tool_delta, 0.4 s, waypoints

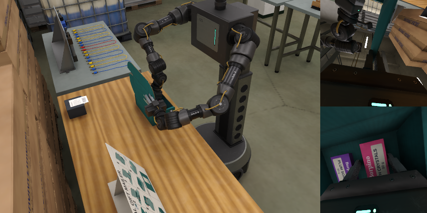R -134 1100 1401, -31 94 -16, -45 0 89, 77. L -132 917 1253, -44 -20 88, -90 1 -44, 7. Base. Camera 1117, -4 62 78, 100 7 0

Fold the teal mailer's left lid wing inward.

R500500482500499500501 L503503501500500500499 B500500500
